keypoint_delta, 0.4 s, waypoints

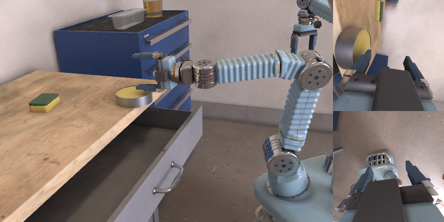R 608 416 1550, 0 100 0, 92 0 39, 94. L -107 327 1062, -93 4 37, -3 -100 1, 94. Camera 435, -2 41 91, 100 5 0

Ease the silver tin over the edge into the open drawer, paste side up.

R501500500499500500499500500 L557498477499501501499501501
